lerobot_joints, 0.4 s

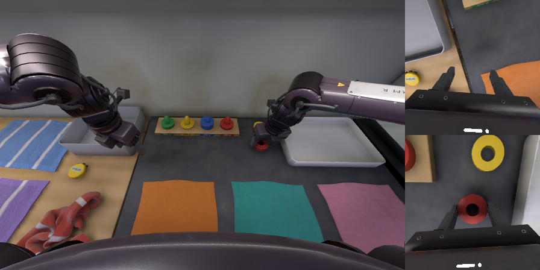R joints 111 55 -118 114 -69 -1 143, 472 -237 28, 17 1 -99, 9 -100 0, 59. L joints 138 59 -123 132 -78 20 139, 383 225 131, 9 -3 -100, -34 -94 0, 73. Torso joints 639. Base. Head 0 52. Camera 131 0 522, 61 0 -79, 0 -100 0
{"right_j1.pos": 111.4, "right_j2.pos": 54.5, "right_j3.pos": -118.5, "right_j4.pos": 114.3, "right_j5.pos": -69.1, "right_j6.pos": -1.3, "right_j7.pos": 142.8, "right_grip.pos": 54, "left_j1.pos": 138.4, "left_j2.pos": 58.6, "left_j3.pos": -123.4, "left_j4.pos": 131.8, "left_j5.pos": -77.8, "left_j6.pos": 19.5, "left_j7.pos": 139.2, "left_grip.pos": 66, "t1.pos": 638.9, "forward.pos": 0.0, "left.pos": 0.0, "turn_left.pos": 0.0, "pan.pos": 0.1, "tilt.pos": 52.1}

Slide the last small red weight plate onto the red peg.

{"right_j1.pos": 118.1, "right_j2.pos": 52.4, "right_j3.pos": -115.3, "right_j4.pos": 113.7, "right_j5.pos": -75.0, "right_j6.pos": 6.1, "right_j7.pos": 144.8, "right_grip.pos": 46, "left_j1.pos": 138.4, "left_j2.pos": 58.6, "left_j3.pos": -123.4, "left_j4.pos": 131.8, "left_j5.pos": -77.8, "left_j6.pos": 19.5, "left_j7.pos": 139.1, "left_grip.pos": 66, "t1.pos": 638.9, "forward.pos": -0.2, "left.pos": 0.0, "turn_left.pos": 0.0, "pan.pos": -0.1, "tilt.pos": 52.0}
